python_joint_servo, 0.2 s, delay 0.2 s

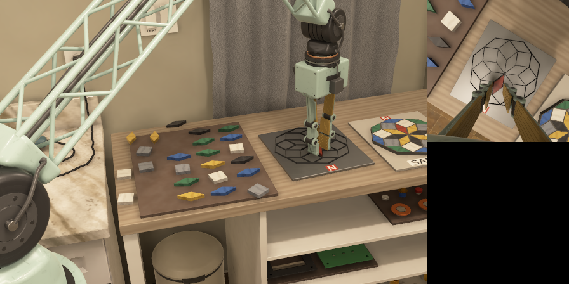R joints -15 56 80 0 44 -78, 922 246 39, 0 0 -100, 100 6 0, 32. Torso joints 151. Camera -43 -733 792, 47 74 -48, 83 -56 -6
arm.servo_j([-0.269, 0.978, 1.392, 0.000, 0.769, -1.367])
arm.gripper.move(0.032)
torso.move(0.151)

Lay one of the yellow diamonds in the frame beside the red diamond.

arm.servo_j([-0.269, 0.975, 1.393, 0.000, 0.772, -1.367])
arm.gripper.move(0.040)
